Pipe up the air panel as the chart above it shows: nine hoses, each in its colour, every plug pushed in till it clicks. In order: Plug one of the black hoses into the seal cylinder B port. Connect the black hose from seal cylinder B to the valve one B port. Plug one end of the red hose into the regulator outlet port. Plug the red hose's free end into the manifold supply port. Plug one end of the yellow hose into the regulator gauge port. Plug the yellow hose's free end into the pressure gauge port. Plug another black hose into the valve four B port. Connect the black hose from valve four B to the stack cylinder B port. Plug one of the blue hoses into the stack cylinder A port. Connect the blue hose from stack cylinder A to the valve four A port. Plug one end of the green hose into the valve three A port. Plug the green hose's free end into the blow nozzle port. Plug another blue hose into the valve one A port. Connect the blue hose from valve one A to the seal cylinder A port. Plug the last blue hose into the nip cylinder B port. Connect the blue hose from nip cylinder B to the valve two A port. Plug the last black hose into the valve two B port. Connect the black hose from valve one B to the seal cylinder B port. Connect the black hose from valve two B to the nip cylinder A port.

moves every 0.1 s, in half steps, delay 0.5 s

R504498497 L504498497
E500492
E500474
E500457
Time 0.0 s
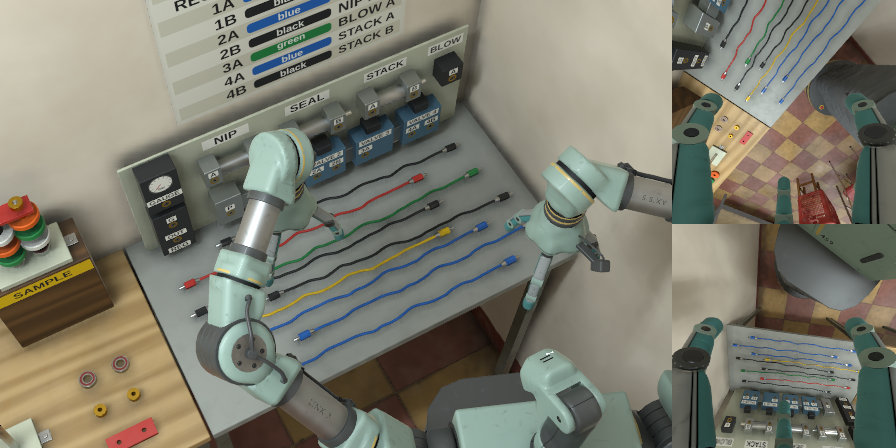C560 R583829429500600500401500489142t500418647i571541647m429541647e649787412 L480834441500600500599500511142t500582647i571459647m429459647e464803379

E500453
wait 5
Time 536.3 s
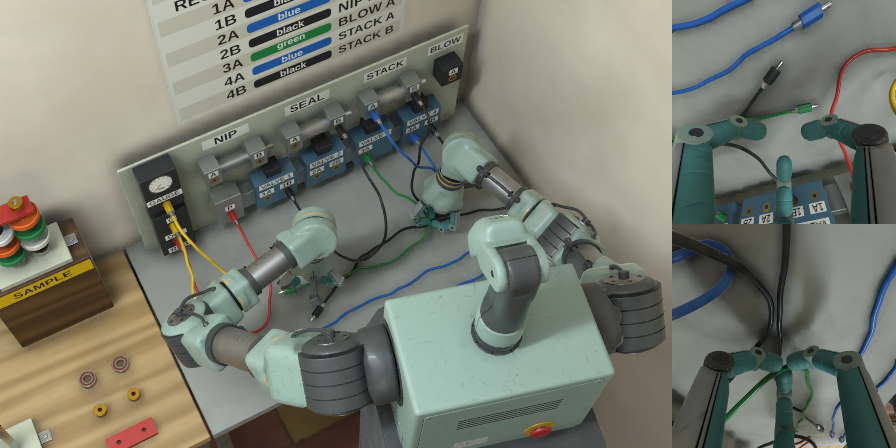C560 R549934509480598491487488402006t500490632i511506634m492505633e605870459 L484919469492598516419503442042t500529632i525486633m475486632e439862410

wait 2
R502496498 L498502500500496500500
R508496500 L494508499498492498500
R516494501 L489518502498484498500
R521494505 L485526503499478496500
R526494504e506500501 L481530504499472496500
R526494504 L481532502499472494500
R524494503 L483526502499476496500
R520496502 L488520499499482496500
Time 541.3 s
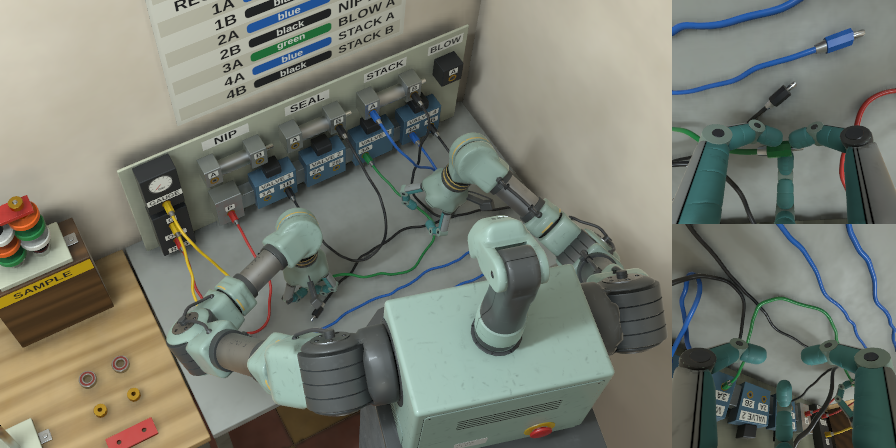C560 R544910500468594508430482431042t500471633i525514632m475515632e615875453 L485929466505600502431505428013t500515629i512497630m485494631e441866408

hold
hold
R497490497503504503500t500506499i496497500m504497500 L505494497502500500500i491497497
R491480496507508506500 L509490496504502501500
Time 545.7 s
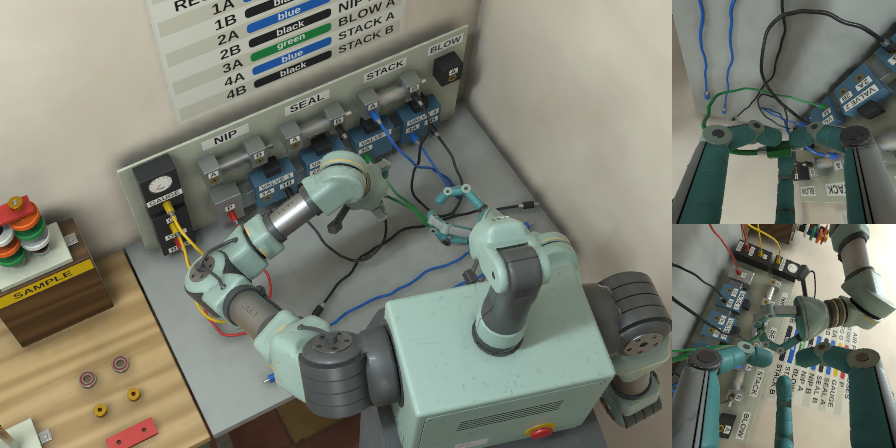C560 R543867475410500543508402517029t500478632i519511632m481511632e629895394 L518881494528586542404522518013t500515630i512496631m485494630e448853430

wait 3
Re508498508 Lt499498499m513506490
Re531490519
Re551482530
Re563476538 Lt500497498i491503493m511504494
Re559476539
hold
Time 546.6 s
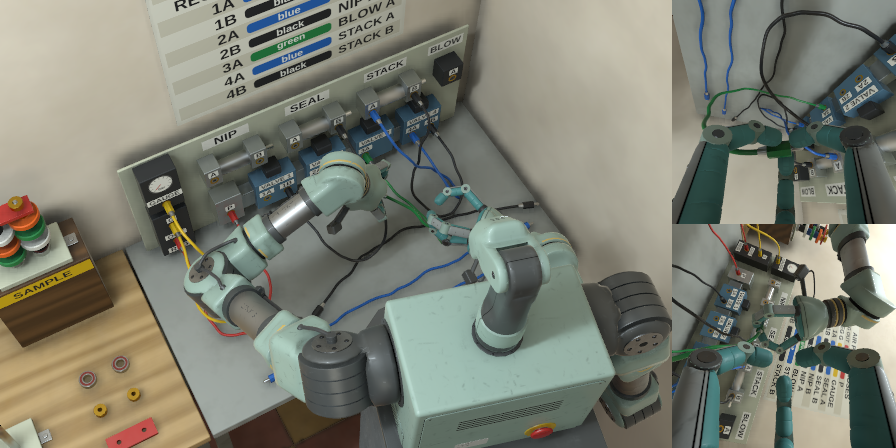C560 R542866475410500543508402517029t500478632i519511632m481511632e629895394 L517881493528586542404522518013t500515630i512496631m485494630e448853429

Li491500495m511505494
hold
Lm511506493
hold
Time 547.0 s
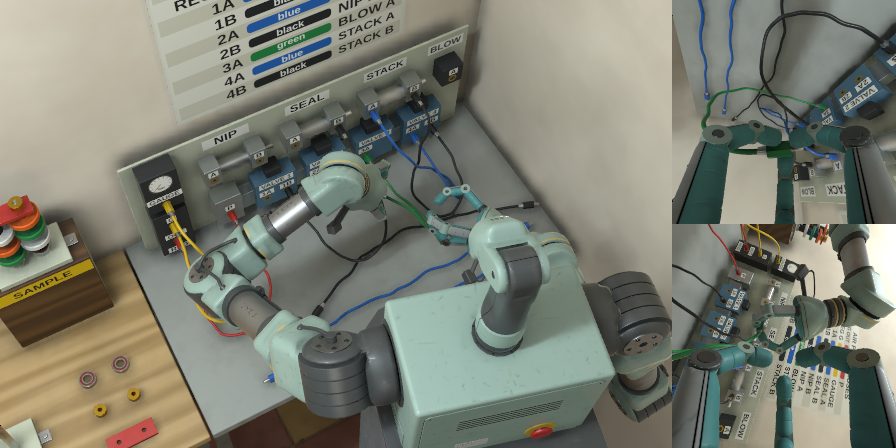C560 R542866475410500544508402517029t500478632i519511632m481511632e635893397 L517881493528586542404522518013t500514630i512496631m485493630e448853429

hold
R493506503496502501500 Li491499496
R484518509491504504500 Lt500498499
R465534521482508506500
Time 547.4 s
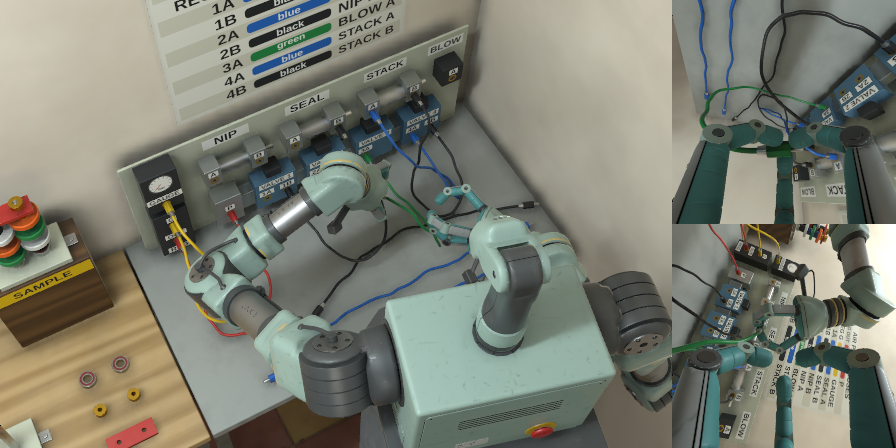C560 R542867475410500544508402517029t500478632i519511632m481511632e640891400 L518881493528587542404522518013t500514629i512497630m485493631e448853429

R450544532478510507500
R437548544476512507500 Lm511506492
R432542551478510506500
R432530551 Li491499496
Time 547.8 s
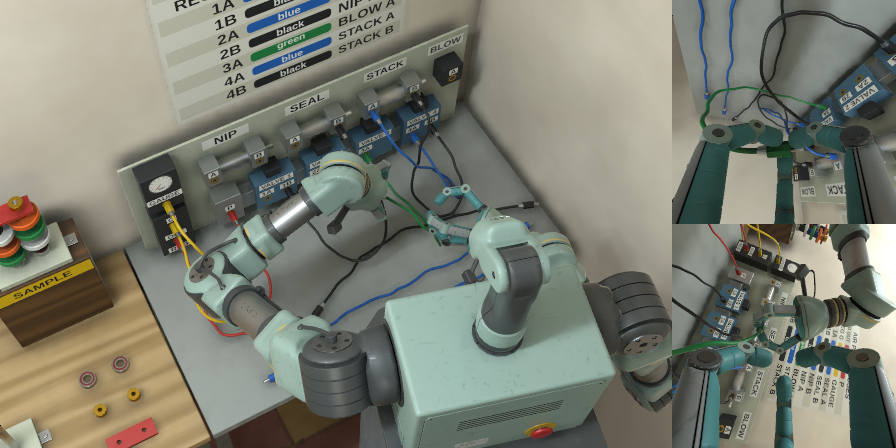C560 R542867475410500544508402517029t500478632i519511632m481511632e640891400 L518881493528586542404522518013t500514629i512497630m485493631e448853429

R436516549
R446506541
R456500531
R469498518498500500500 Li491498496m511507492
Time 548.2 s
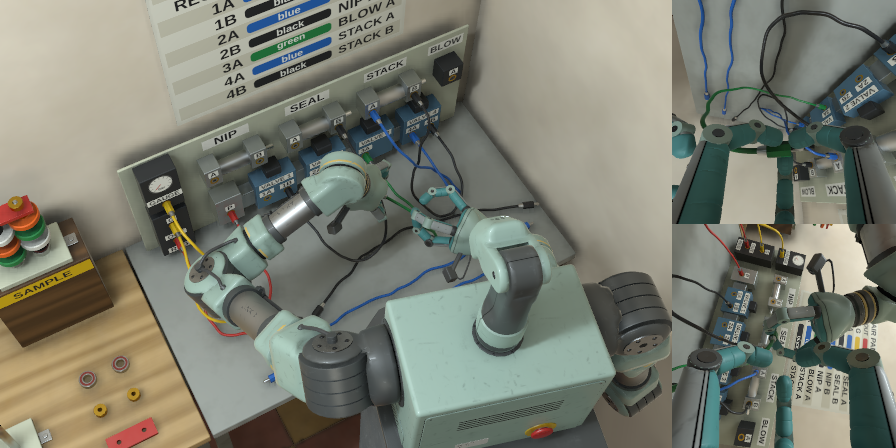C560 R534874481413502548513405528029t500478632i519511632m481511632e630894400 L518881493528586542404522518013t500514629i512497630m485493631e448853429

R481498510
hold
hold
R500498498 Lm512506491
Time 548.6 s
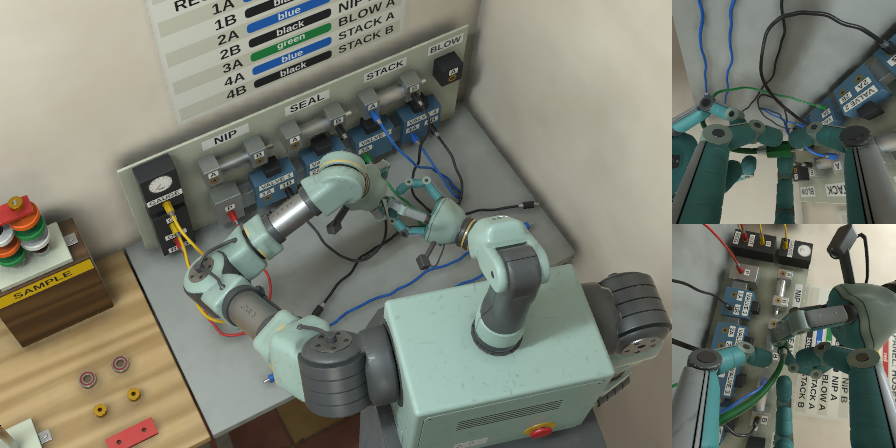C560 R524877489413503550515406532029t500478632i519511632m481511632e617896405 L517881493528586542404522518013t500514629i512497630m485493631e448853429

Rt500504500i497498500m503498500
Rt500505500i496498500m504497500
Ri496498500
Rt500504500i496498500m504498500
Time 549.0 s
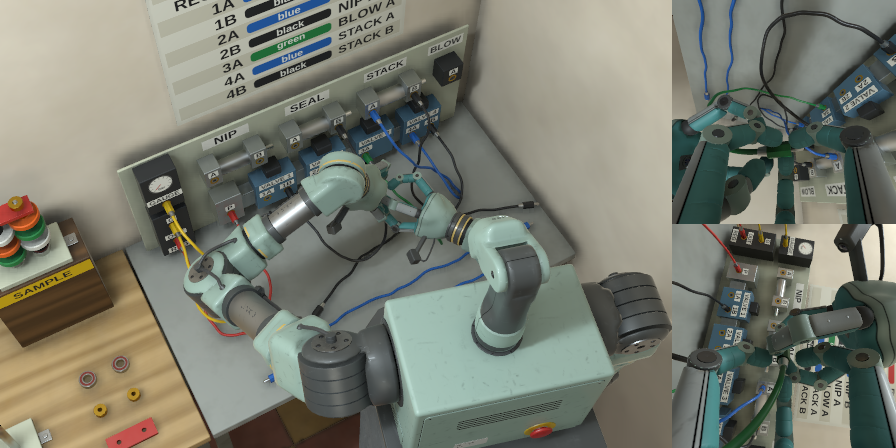C560 R521878491413504550515407533029t500478632i519511632m481511632e613896408 L517881493528586542404522518013t500514629i512496630m485494631e448853429

Rt500503500i496498500m504498500
Rt500503500i496498500m504498500
Rt500504500i496497500m504498500 Li491498497
Rt500504500i496497500m504498500
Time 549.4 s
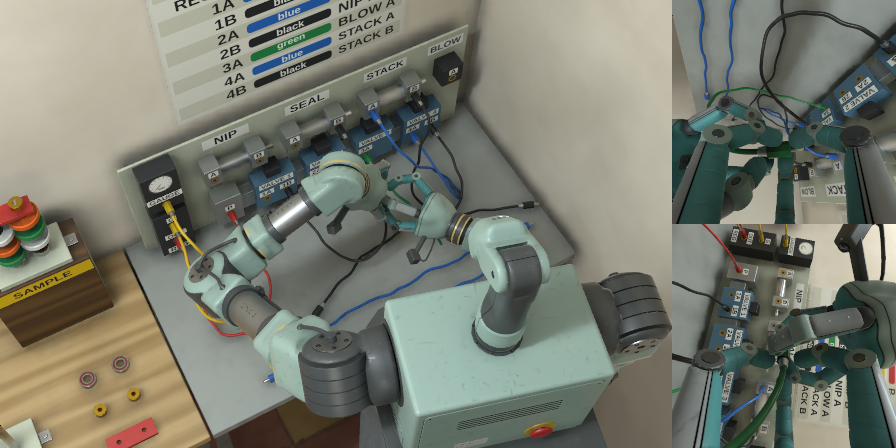C560 R521878491413504550515407533022t500481632i517510632m483510633e612896408 L517881493528586542404522518013t500514629i512496630m485493630e448853429

Rt500504500i496497500m504498500
Rt500499500i496498500m504497500
Ri500500499m504497500
Rt500503498i496498497m504498497
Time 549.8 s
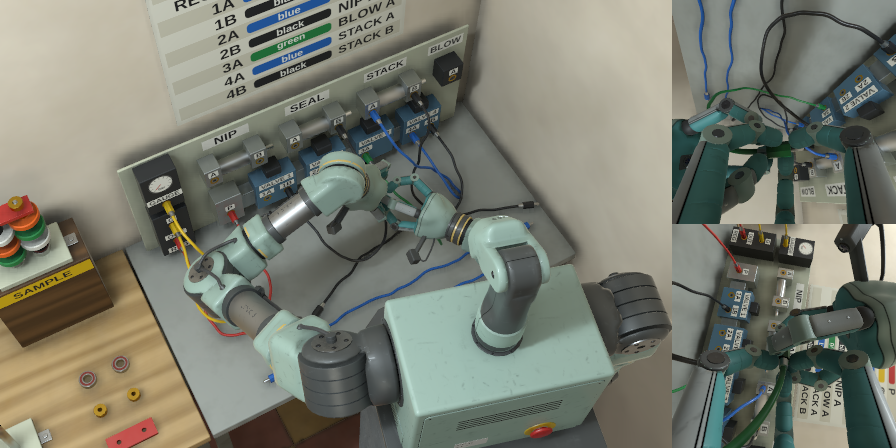C560 R521878491413504550515407533015t500485632i513508633m487508633e612896408 L517881493528586542404522518013t500514629i512496630m485493630e448853429

Rt500511493i488493490m511494490 Lm513506490
Rt500514491i484491487m514493486
Rt500512492m514492487
hold
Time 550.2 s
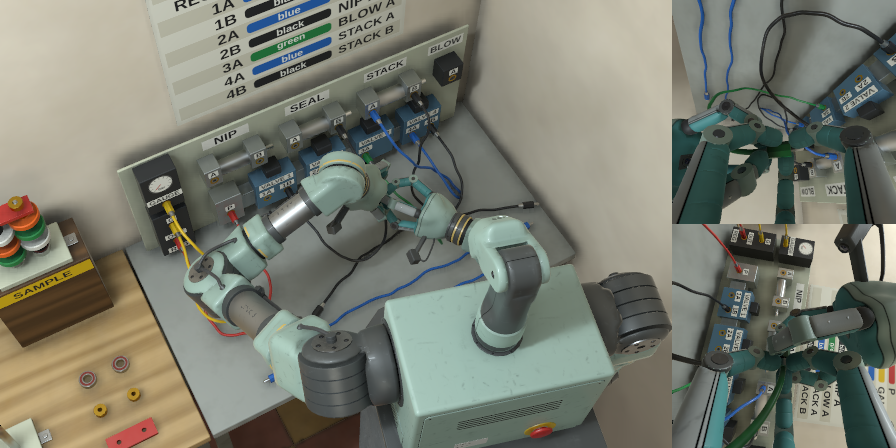C560 R521878491413504550515407533007t500487633i510505633m491505633e612896408 L517881493528586542404522518013t500514629i512496630m485494630e448853429

hold
Rt500512492
hold
R502498500
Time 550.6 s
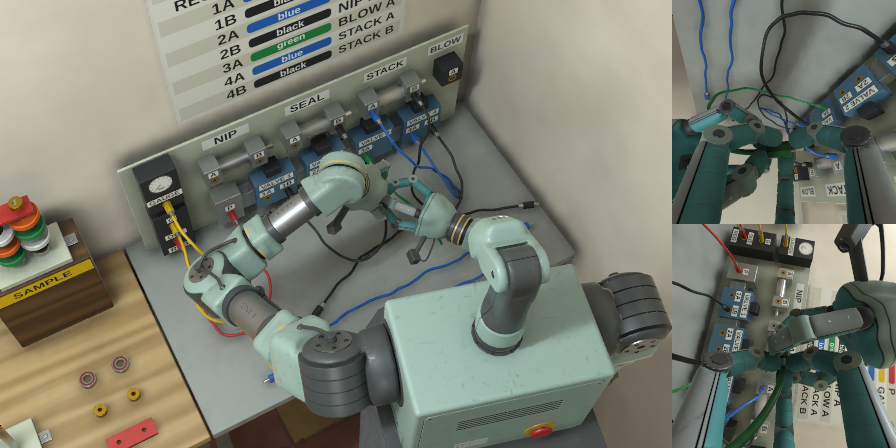C560 R521878491413504550515407533006t500488632i510506633m492505633e612896408 L517881493528586542404522518013t500514629i512496630m485494630e448853429

Re494500501
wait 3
R502496498
hold
Rt500513491i483490486m515491486 Lt500499500i496499499m507504496
Rt500512492i484490487m515491487 Lt500501500i500501500m501500500
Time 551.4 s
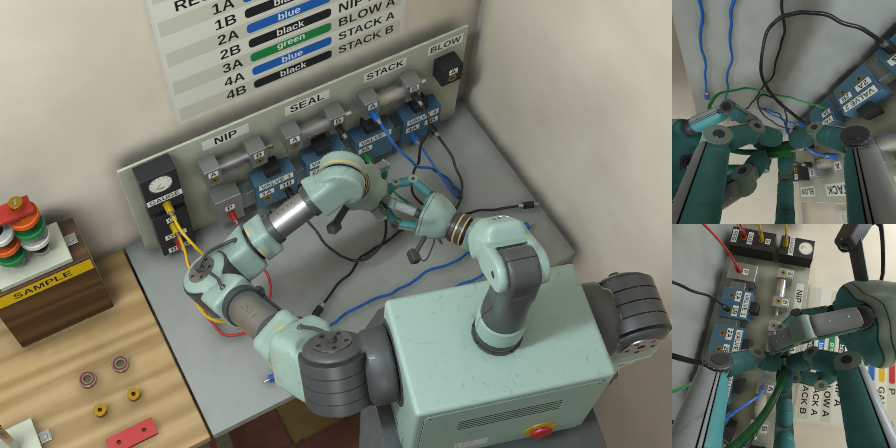C560 R521878491413504550515407533006t500489632i510506633m492505633e612896408 L517881493528586542404522518013t500514629i512496630m485494630e448853429

Lt500502500i501499500m499499500
Lt500503500i502498500m498499500
Lt500504500i503497500m498499499
Lt500509501i510493501m494496500
Lt500510502i511492501m491493500
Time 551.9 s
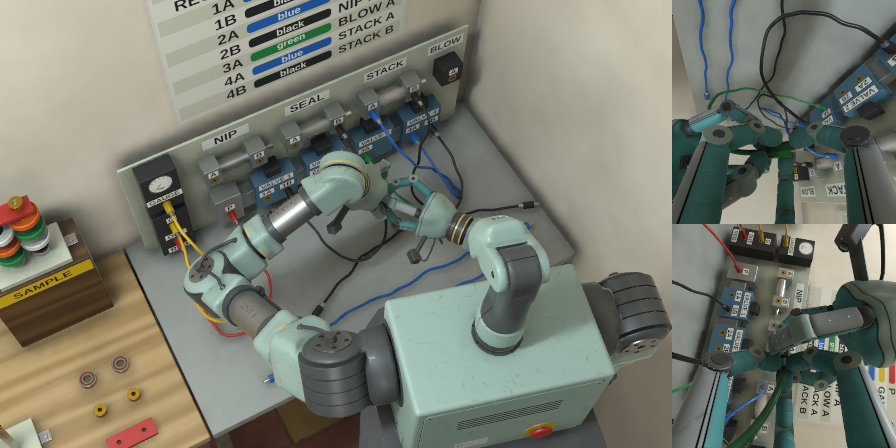C560 R521878491413504550515407533005t500489632i510506633m492505633e612896408 L517881493528586542404522518013t500515630i512496631m484493631e448853429

Lt500508502i509493501m493493501
Li505495501m497496501
Lt500502501m500499501
Li502497501
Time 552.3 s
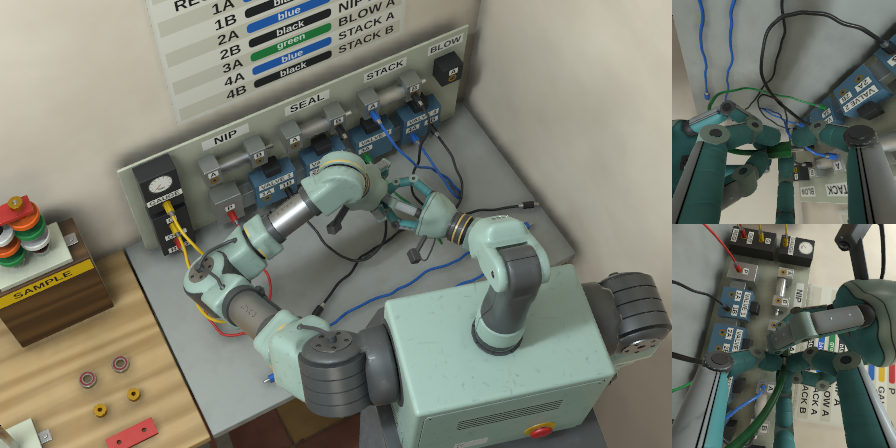C560 R521878491413504550515407533005t500488633i509506633m492505633e612896408 L517881493528586542404522518020t500518630i514494631m481492631e448853429

hold
Li501497501
hold
hold
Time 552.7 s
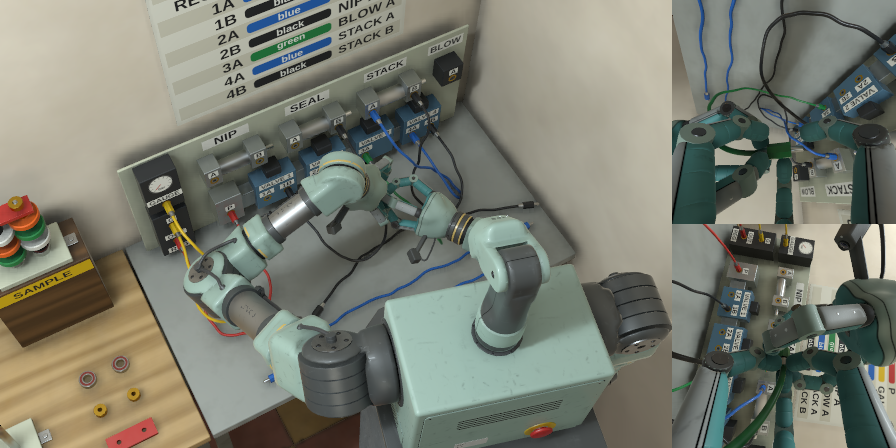C560 R521878491413504550515407533005t500489633i509506633m492505633e612896408 L517881493528586542404522518041t500528632i524487632m474485632e448853429

Li500497501
hold
L501496496
Rt500514490i482489484m517490484 Li500497501
Rt500515489i480488482m519489482
Rt500512491i484490486m515491486 L501490496i500497501
L498482491
L491466484
L485448474
R505498503500502502500 L479438465498494500500i500501499
R514500513497506503500 L476438460497486497500i500502499e467458499
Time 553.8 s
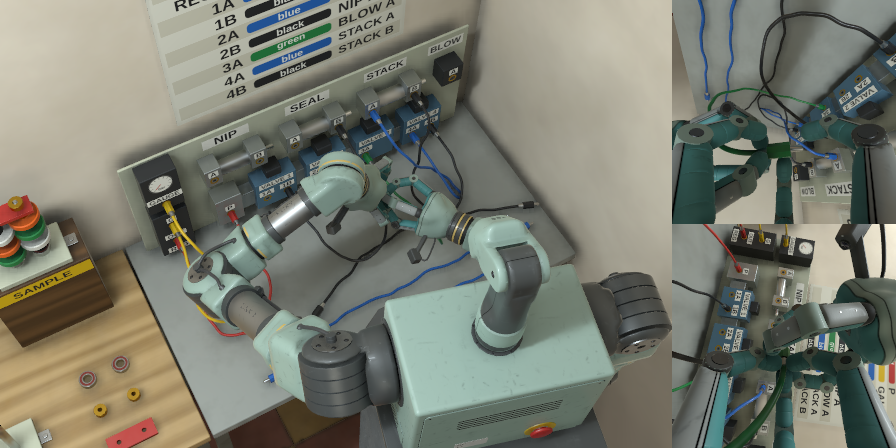C560 R521878491413504550514407533005t500489633i509506633m492505633e612896408 L517881493528586542404522518041t500528632i525486633m475486632e448853429

R530504531494510509500 L476452458495476495500
R550506552489516514500 L478468460494464490500
R570510573483522521500 L479484463492458490500i500501500
R585512590478526524500 L481492463490452488500
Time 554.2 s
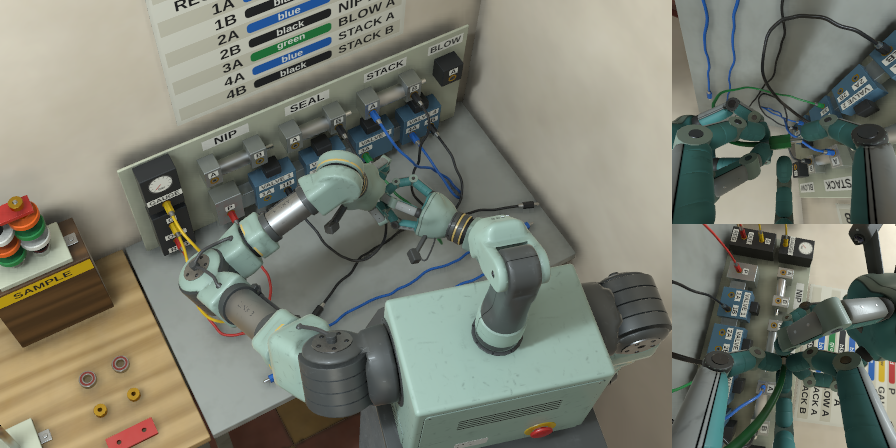C560 R521878491413504550515407533005t500489633i509506633m492505633e612896408 L516878492528586542404522518042t500528632i525483633m475486632e446850429

R593514600476528527500e511496525 L481494463490450488500
R596514605475530529500 L481494463488450487500
R598514605475532529500t500513491i483489485m516490486 L481494465490450488500
R598514605475532529500i484490486m515491486 L481494465490454488500
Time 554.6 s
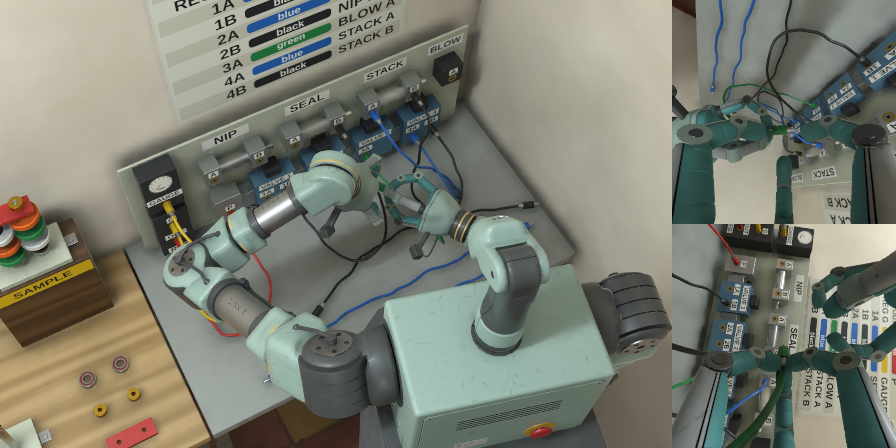C560 R523878494415503552518408534005t500489633i509506633m492505633e613896408 L512869486526587543403524510042t500528632i525485633m475486632e441844429

R597514607475532529500i483489485m516490486 L484496470492460490500
R599512608475532529500m517491485 L487496475493468492500
R595512607475532529500t500514490i482489484m518490484e477488548 L493496484495478495500
R592512606478530528500t500515489i481489483m518490483e472486553
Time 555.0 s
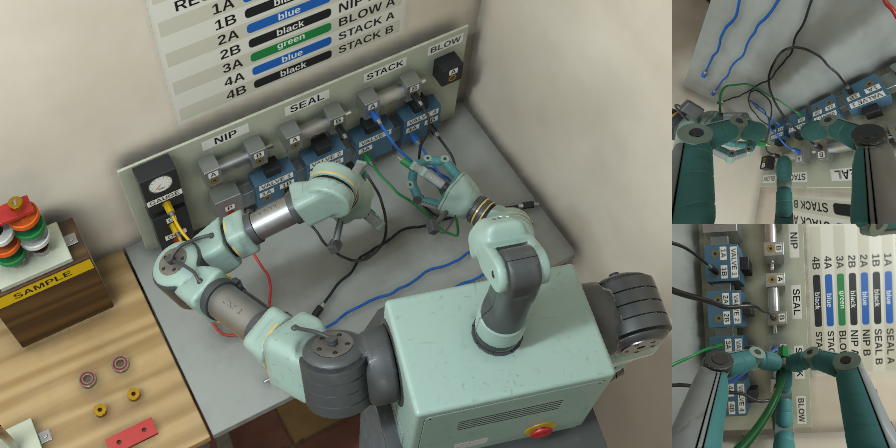C560 R538881511424498565538417542005t500489633i509506633m492505633e616895412 L509868480519587544407531480041t500528632i525486632m475486632e437841427

R574512602478526524500t500516488i480488481m519489482e468482561
R555510596484522519500e469476567
R526504586487516514500t500516487i479487480m520488480e471472569
R504500575492510508500t500513490i483489485m517491485e475470568
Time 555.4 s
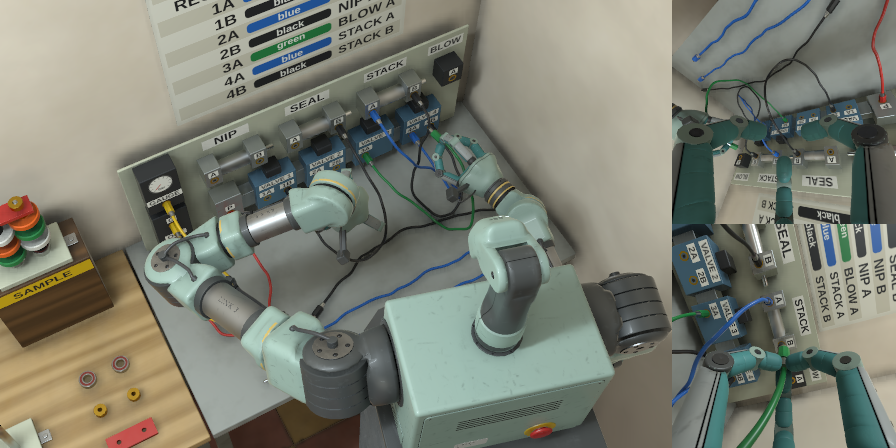C560 R554883529437497578558431544005t500489633i509506633m492505633e616894417 L505868475514589544416535457041t500528632i525486632m475486632e434837427

R489498559t500513491i483490486m516491486 L501498496
R485498542
R489498524
R495496511
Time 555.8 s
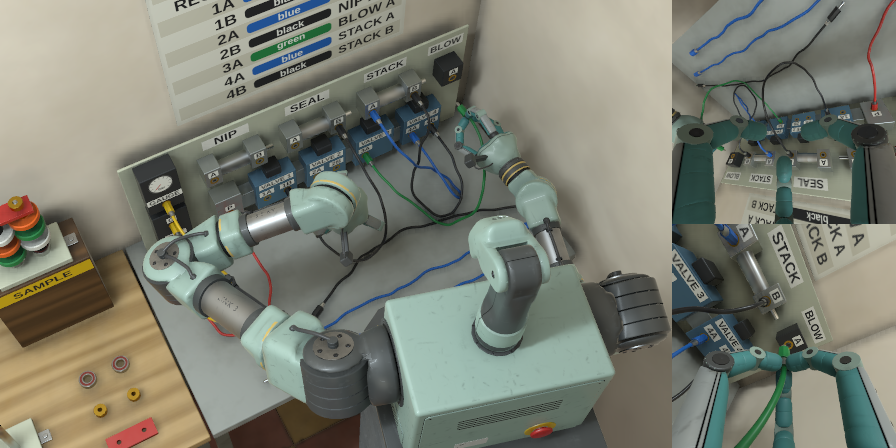C560 R567885546450499586573446542005t500489633i509506633m492505633e612891426 L505868474513589544419535453041t500528632i525486632m475486632e434836427

hold
hold
hold
R500496498
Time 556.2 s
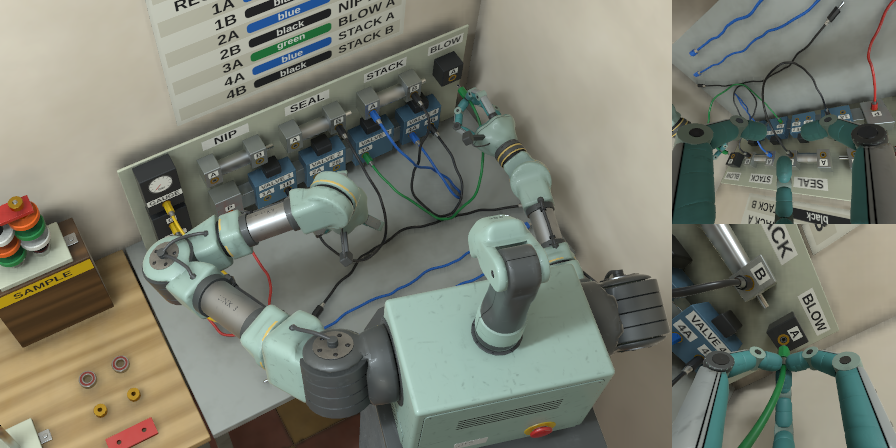C560 R567886557453500588577450540005t500489633i509506633m491505633e609887436 L505868474513589544419535453041t500528632i525486632m475486632e434836427

R498496502
R495496505
R492496507
R492498507
R494496507
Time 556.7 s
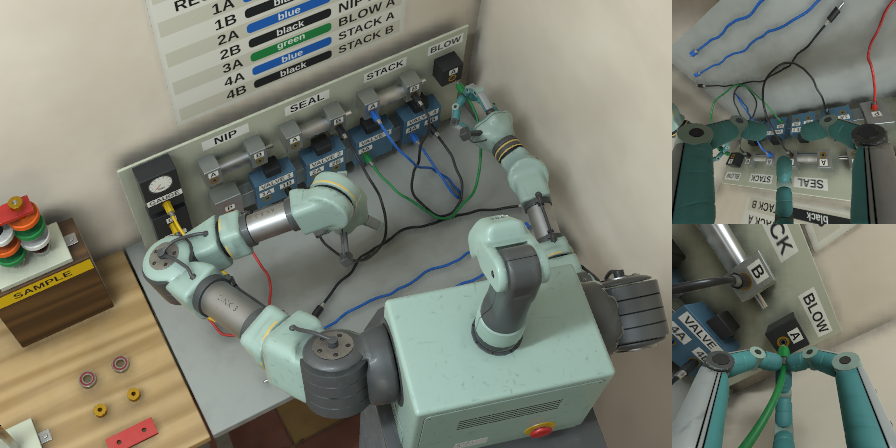C560 R566886559453500588577450540005t500489633i509506634m491505633e608886437 L505868474513589544419535453041t500528632i525486632m475486632e434836427

R494496507
R497494505
R497496503
R498496502
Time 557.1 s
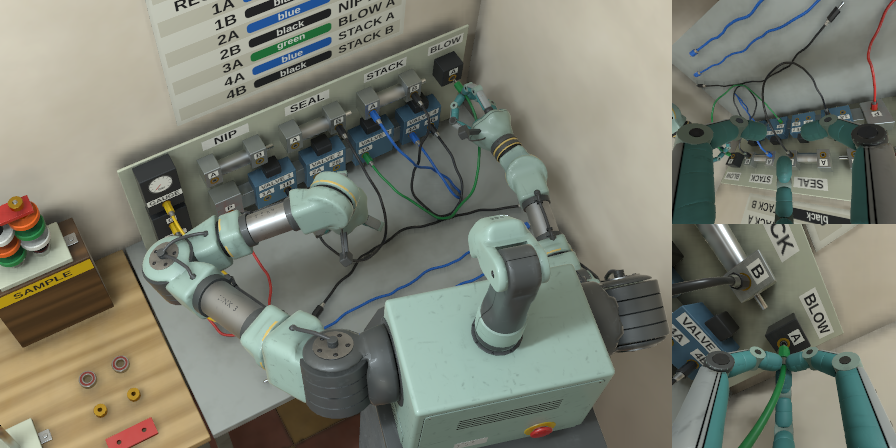C560 R566886560453500588577450540005t500489633i509506634m491505633e608886438 L505868474513589544419535453041t500528632i525486632m475486632e434836427

hold
Rt500515489i481489483m518490484
Rt500516488i480488481m520489482
Rt500517486i478487478m522488479
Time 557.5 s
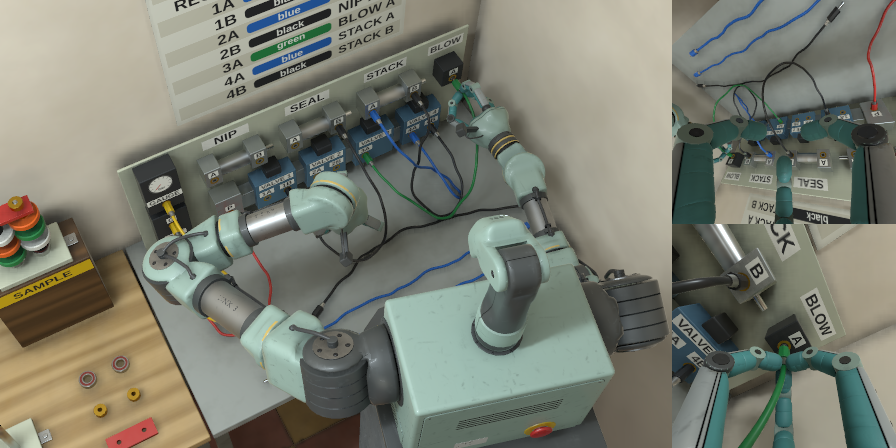C560 R565886562453500589577450540005t500489633i509506634m491505633e607885440 L505868474513589544419535453041t500528632i525486632m475486632e434836427

hold
hold
R497494503
R494494509
R491492514
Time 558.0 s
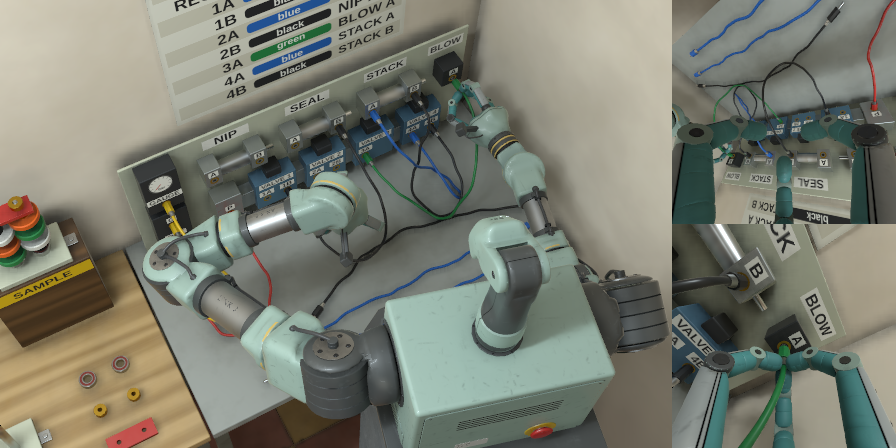C560 R565886562453500589577450540005t500489633i509506633m491505633e607885441 L505868474513589544419535453041t500528632i525486632m475486632e434836427

R486492519
R485492523
R482490525
R481490529
R479490530
R483488523
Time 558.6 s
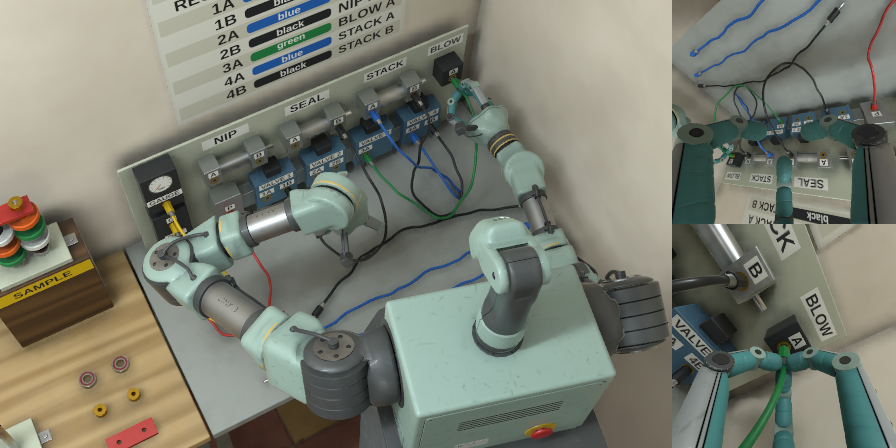C560 R564886562453500589577450540005t500489633i509506633m491505633e607884441 L505867474513589544419535453041t500528632i525486632m475486632e434836427

hold
hold
hold
R494492507
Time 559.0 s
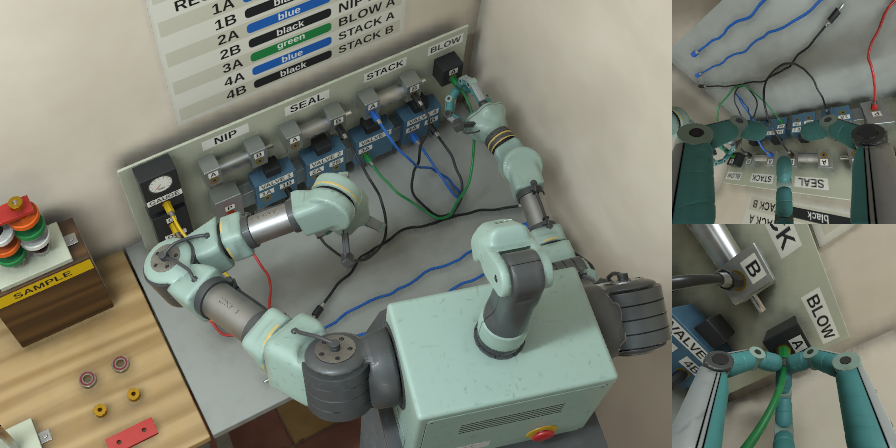C560 R563886565453500589577450540006t500489632i509506633m491505633e605882444 L505867473513589544419535453041t500528632i525486632m475486632e434836427

R501496494
R502496492
R502496492t500517488i478486480m521488480
Rt500509493i486491487m514492487
Rt500494498i502500496m497501496
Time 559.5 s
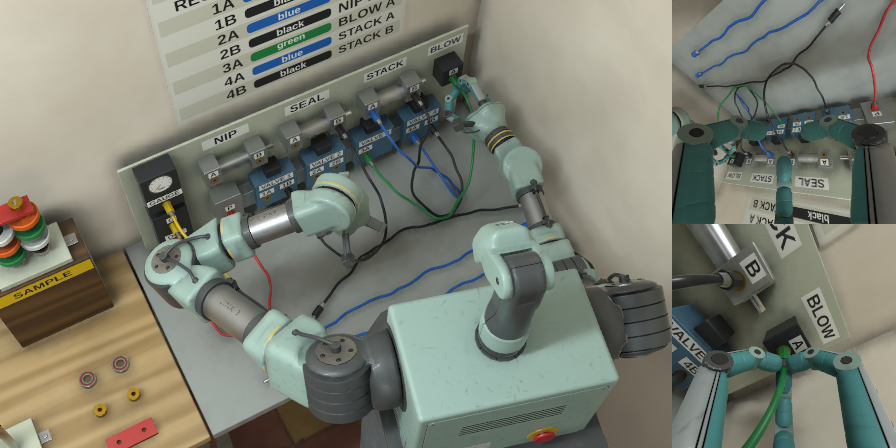C560 R563886565454500589577450540006t500489632i509507632m491505632e604882445 L506867473513589544419535453041t500528632i525486632m475486632e434836427

Rt500484501i514507499m485508499
Rt500481501i517509500m483510500
Rt500486502i516508502m485509502
Rt500495500i507504501m493504501
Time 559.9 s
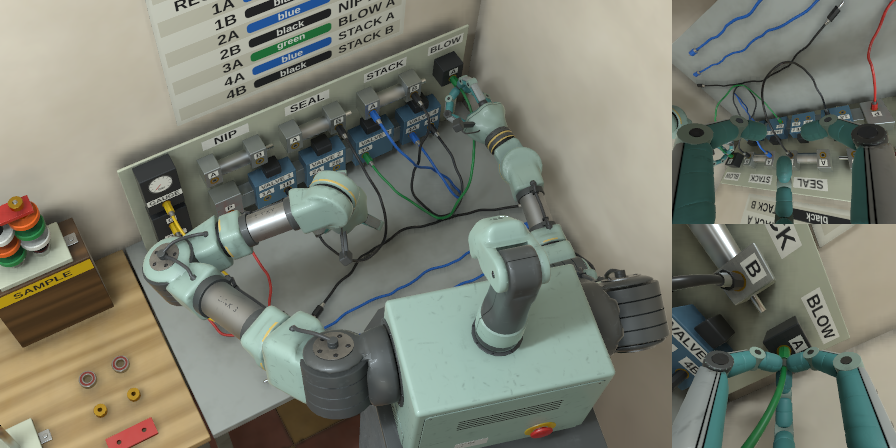C560 R563886565453500589577450540006t500489632i509507633m491505633e606883443 L505868474513589544419535452041t500528632i525486632m475486632e434836427

hold
hold
hold
hold
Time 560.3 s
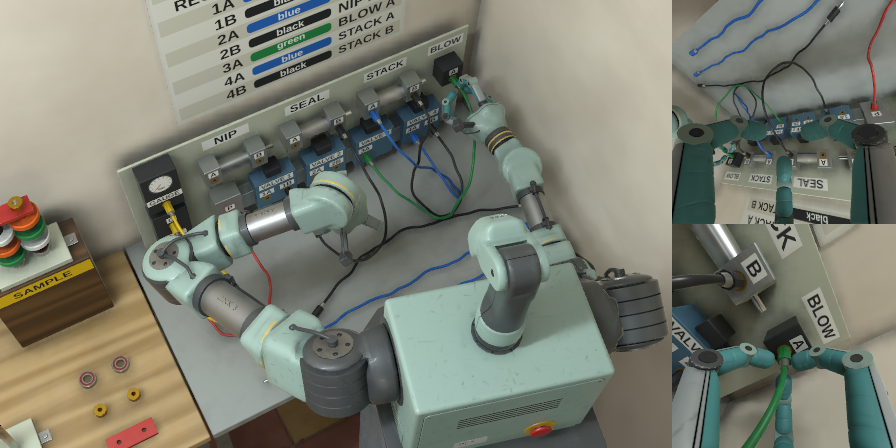C560 R563886564453500588577450540028t500476633i518511631m482510631e606883443 L505868474513589544419535453041t500528632i525486632m475486632e434836427

hold
hold
hold
R501496494
R504496491
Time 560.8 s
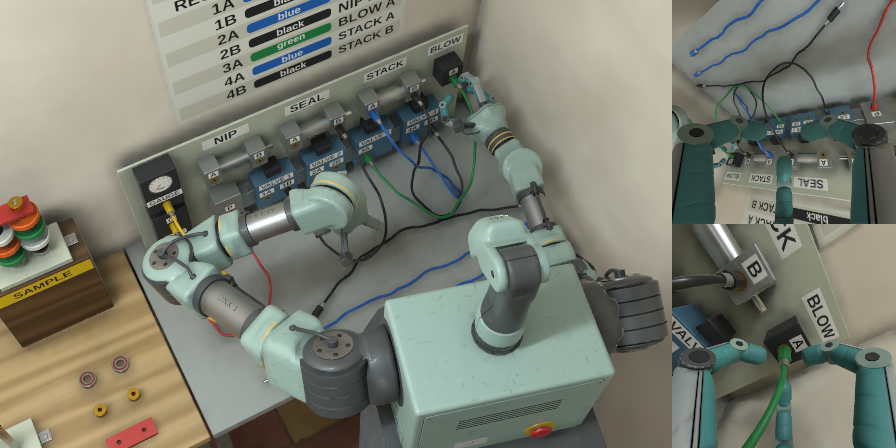C560 R563886564453500588577450540042t500471633i525515632m475514632e606883443 L505868474513589544419535453041t500528632i525486632m475486632e434836427

R507496485
R511492476
R518488465
R523480450
R529474435500498500500
R529466422
R527460412500496500500
R520456406500494500500
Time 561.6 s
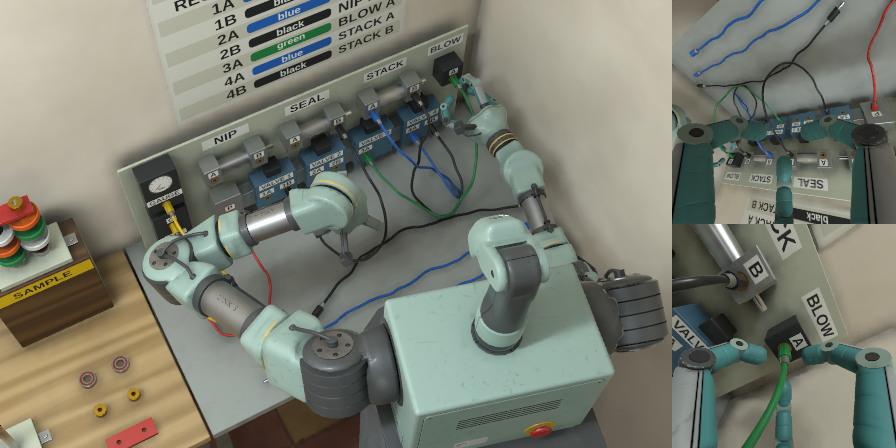C560 R564886563453500588577450540042t500471633i525515632m475514632e607884441 L505868474513589544419535453041t500528632i525486632m475486632e434836427

R515456403500492500500e505526429
R509456402500490500500e511522433
R507458401500490500500e515518434
R507458401502488500500e522516435
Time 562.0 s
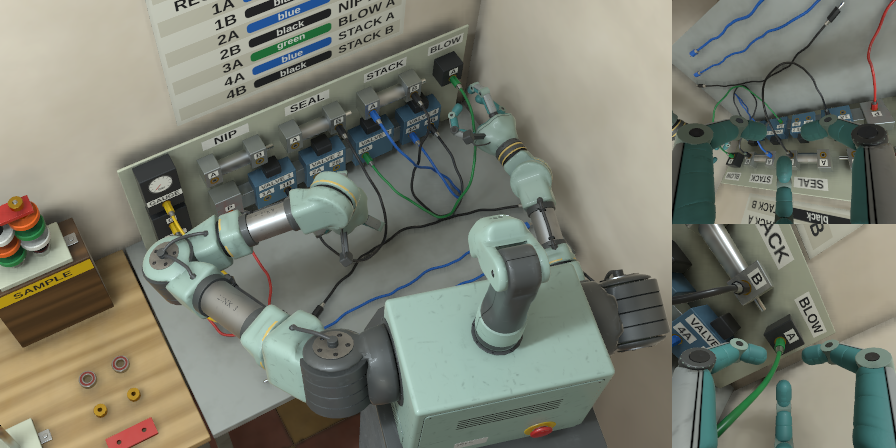C560 R568883554453500588576450541042t500471633i525515632m475514632e609889433 L505868474513589544419535453041t500528632i525486632m475486632e434836427

R507458401502488500500e526512438
R508460408502490500500e526510444
R506464415500490500500e527506451
R504470433
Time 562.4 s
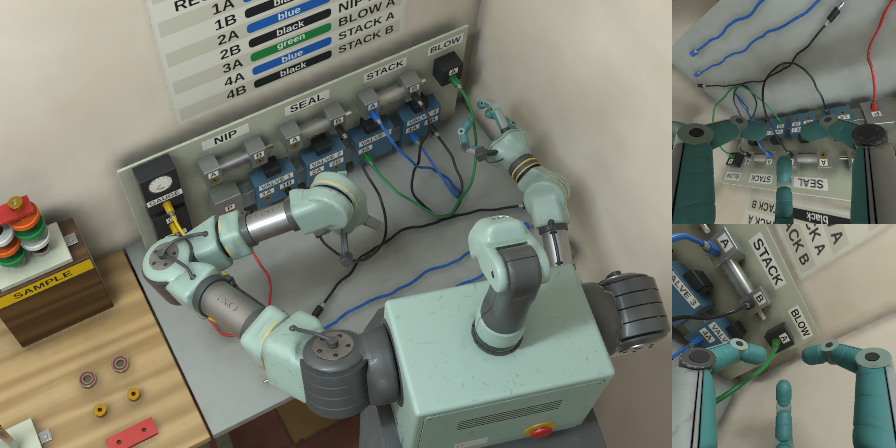C560 R571877539450501586575450544042t500471633i525515632m475514632e610894420 L505868474513589544419535453041t500528632i525486632m475486632e434836427

R502478451500494500500
R502486472
hold
hold
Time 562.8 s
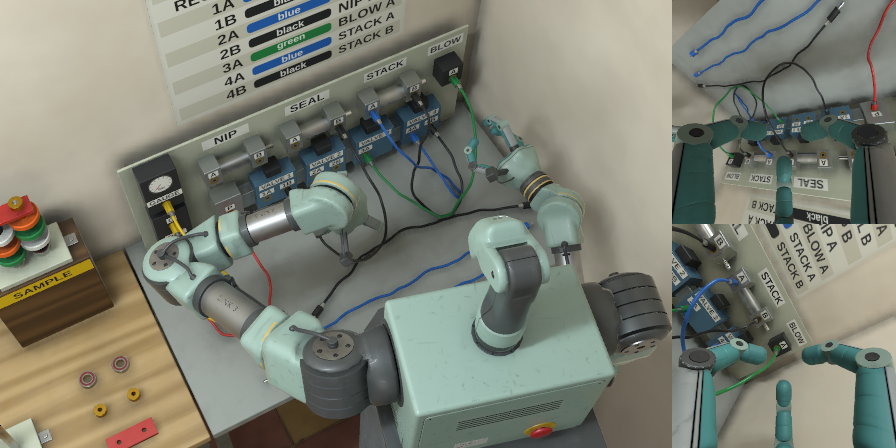C560 R572871523445500583572450548042t500471633i525515632m475514632e613896409 L505868474513589544419535453041t500528632i525486632m475486632e434836427

hold
hold
B499506502
B498516506
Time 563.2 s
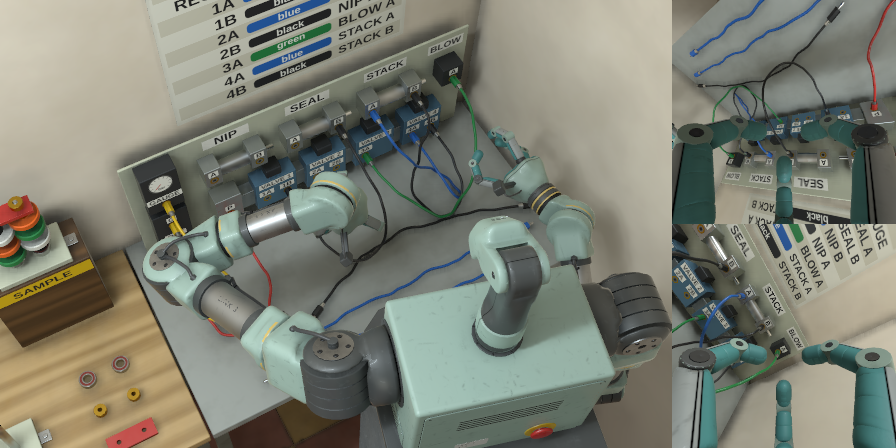C560 R572867514442501581570450551042t500471633i525515632m475514632e616897403 L505868474513589544419535453041t500528632i525486632m475486632e434836427

B496529511
R487494493 B494541516
B491551520
B490559522
B489563524
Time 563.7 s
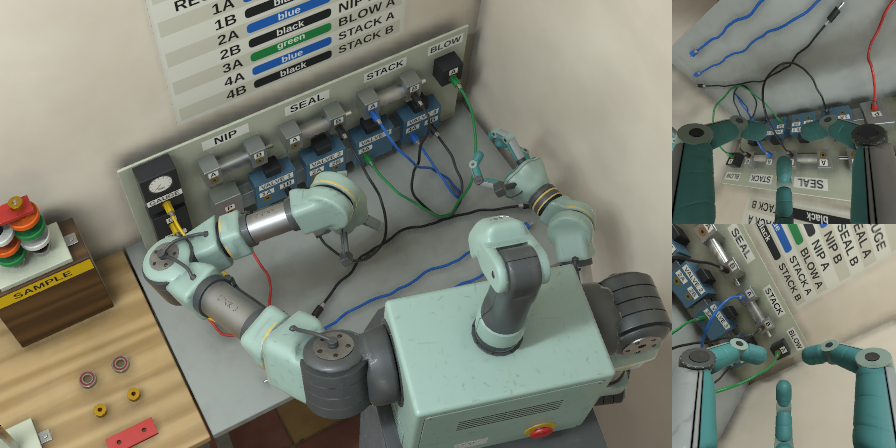C560 R572867514442501581570450551042t500471633i525515632m475514632e616897403 L505868474513589544419535453041t500528632i525486632m475486632e434836426

B489566525
B489565526
B490563524
B490558523
